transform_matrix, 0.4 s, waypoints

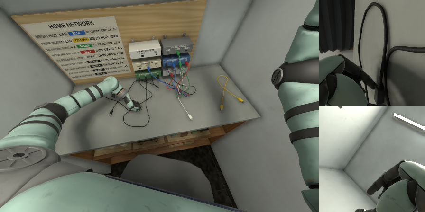R 475 -48 812, 60 71 36, -62 13 77, 16, tips 13 20 104, 12 60 105, 6 36 63. L 450 227 11, 34 -56 -76, 86 52 0, 16, tips 11 -19 104, 13 -59 105, 6 -36 62. Base. Head 12 51. Camera 120 16 579, 53 13 -84, 20 -98 -2
right matrix: -0.499 -0.621 0.605 0.475 0.694 0.131 0.708 -0.048 -0.519 0.773 0.365 0.812; gripper: 0.016; thumb: 0.013 0.020 0.104; index: 0.012 0.060 0.105; middle: 0.006 0.036 0.063
left matrix: -0.390 0.857 0.337 0.450 0.648 0.515 -0.560 0.227 -0.654 0.000 -0.757 0.011; gripper: 0.016; thumb: 0.011 -0.019 0.104; index: 0.013 -0.059 0.105; middle: 0.006 -0.036 0.062
base: 0.000 0.000 0.000
head: 0.204 0.890

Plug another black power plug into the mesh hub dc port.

right matrix: -0.499 -0.620 0.605 0.475 0.694 0.131 0.708 -0.047 -0.519 0.773 0.365 0.812; thumb: 0.014 0.019 0.104; middle: 0.006 0.037 0.062
left matrix: -0.394 0.857 0.333 0.449 0.649 0.516 -0.560 0.228 -0.651 -0.005 -0.759 0.008; gripper: 0.000; thumb: 0.013 -0.027 0.105; index: 0.013 -0.053 0.105; middle: 0.006 -0.036 0.061
